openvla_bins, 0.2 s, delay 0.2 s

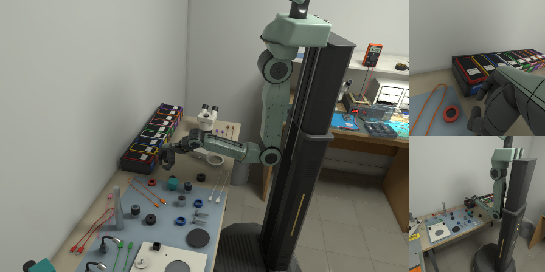R -204 149 1487, -39 87 29, -52 -47 72, 5, tips 22 39 129, 24 74 131, 8 53 90, -13 48 80. Base. Camera 1745, 6 -85 -52

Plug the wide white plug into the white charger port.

128 128 128 128 128 128 12 128 128 128 128 128 128 128 128 128 128 128 128 102 128 128
